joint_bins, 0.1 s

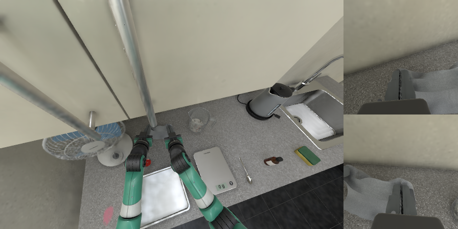R joints -21 17 90 -25 -53 28, 541 -81 123, 86 -3 -51, -4 -100 0, 2. L joints -16 25 78 3 -43 -3, 579 27 123, 82 -27 -50, -31 -95 1, 2. Torso joints 483. Base. Camera 266 -19 715, 51 -15 -85, -27 -96 0

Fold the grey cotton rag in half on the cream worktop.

132 136 115 136 127 122 0 128 140 105 128 131 128 0 128 128 128 128
